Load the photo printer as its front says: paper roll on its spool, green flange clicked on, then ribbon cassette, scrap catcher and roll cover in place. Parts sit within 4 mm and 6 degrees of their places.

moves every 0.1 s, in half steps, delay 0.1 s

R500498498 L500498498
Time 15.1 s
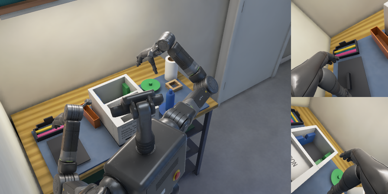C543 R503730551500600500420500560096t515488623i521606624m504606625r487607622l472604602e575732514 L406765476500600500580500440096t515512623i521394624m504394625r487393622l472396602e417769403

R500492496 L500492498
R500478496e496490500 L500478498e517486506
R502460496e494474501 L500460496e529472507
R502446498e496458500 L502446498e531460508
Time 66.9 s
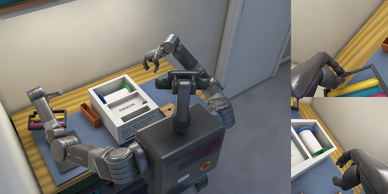C543 R508736557500600503416498555032t515523624i524571626m507570626r490540566l478539560e584738520 L372763514493600501522502402003t514467625i523451625m507447624r490459557l478459551e418738427

L536448494497538508500
L536448494497536506500
L536448494495536507500
L536450494495538507500
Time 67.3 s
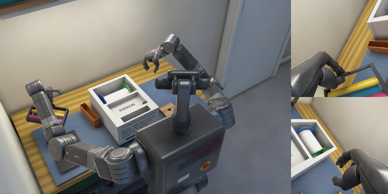C543 R508736557500600503416498555032t515523624i524571626m507570626r490540566l478539560e584738520 L378754514488599501498501400003t514467625i523451625m506447624r490458556l478458551e416735428

L536450494497538506500
L536450494497536506500
L536450494495536509500
L536450494495536509500
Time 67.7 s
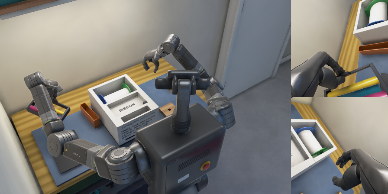C543 R508736557500600503416498555032t515523624i524571626m507570626r490540566l478539560e584738520 L386743513482598502468496405003t514467625i523450625m506448624r490458556l478458551e416729430

L537452493495536507500
L539452493497536506500
L539452493497536506500
L539454493497538508500
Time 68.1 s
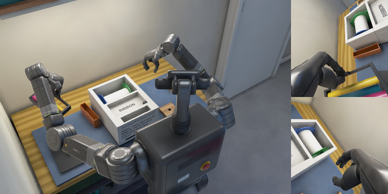C543 R508736557500600503416498555032t515523624i524571626m507570626r490540566l478539560e584738520 L393733512478597505445492417003t514467625i523450625m506448624r490458556l478458551e416724433

L541454493495538509500
L543458491495536507500
L545458491495536507500e506466515
L545462491497536508500e501468508
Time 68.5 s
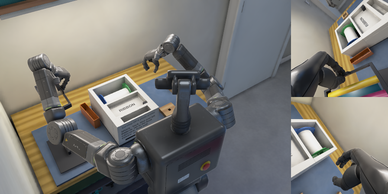C543 R508736557500600503416498555032t515523624i524571626m507570626r490540566l478539560e584738520 L401726511475596508427487433003t514467625i523450625m506448624r490458556l478458551e418718436

L547462490497536508500e501466506
L549466490495536507500e503466506
L551466490495538507500e505466507
L551470490497538508500t506474490i499505497m500504498r500499499e503468506
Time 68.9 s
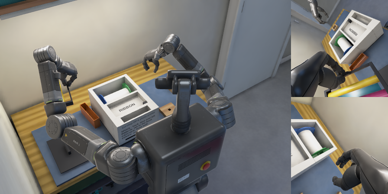C543 R508736557500600503416498555032t515523624i524571626m507570626r490540566l478539560e584738520 L412718509472595513411480458003t514467625i523450625m506448624r490458556l478458551e418711437

L553472490497536508500e502470504
L553476488497536508500e505474507
L553480488497536506500e505474505
L555482489497536506500e505470505
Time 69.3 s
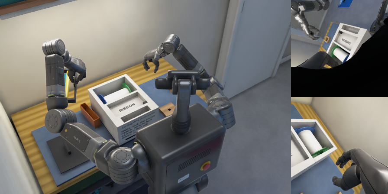C543 R508736557500600503416498555032t515523624i524571626m507570626r490540566l478539560e584738520 L421714508471594519405474481003t515467625i523450625m506448624r490457556l478458551e418706438

L557486487495536509500e507474505
L557488487495536509500e509476507
L557492489497538506500e509480507
L557496489497538506500e509480507
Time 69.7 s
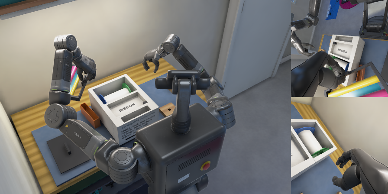C543 R508736557500600503416498555032t515523624i524571626m507570626r490540566l478539560e584738520 L433711506471593523405469507003t515467625i523450625m507447624r490457556l478458551e419701439

L557502489497536508500e511486511
L555504489497536508500e511484511
Re500500498 L555512491497536506500e511482511
L554514494497536506500e513482510
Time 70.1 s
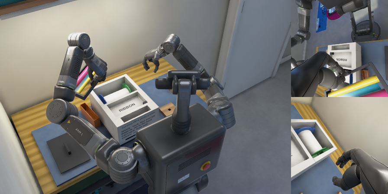C543 R509736557500600503417498555032t515523624i524571626m507570626r490540566l478539560e584738520 L446713505474592529414464536003t515467625i523450625m507447624r490457556l478458551e421697440

L554516494497538508500e516482512
L552520494497536508500e516482512
L550524496497536508500e518484514
L548526496497536506500e520482518
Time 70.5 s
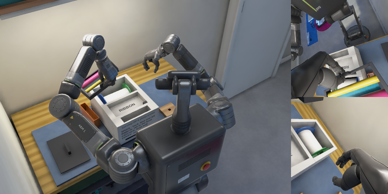C543 R508736557500600503416498555032t515523624i524571626m507570626r490540566l478539560e584738520 L456717505476592533426461556003t515467625i523450625m507447624r490457556l478458551e425694443

L546530497497538506500e520484516
L548532498497536506500e522482515
L559546501499524506500t507474489m499503499e524484517
L569560504500512504500e524490517
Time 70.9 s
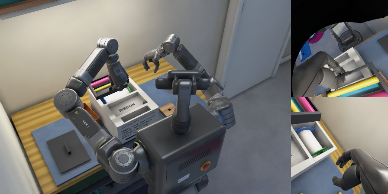C543 R508736557500600503416498555032t515523624i524571626m507570626r490540566l478539560e584738520 L467724505481591535445460574003t515467625i523450626m507447624r490457556l478458551e429690446

L567570504500504500500e525514525
L563566505e525526527
L547554504
L531534502502500500500
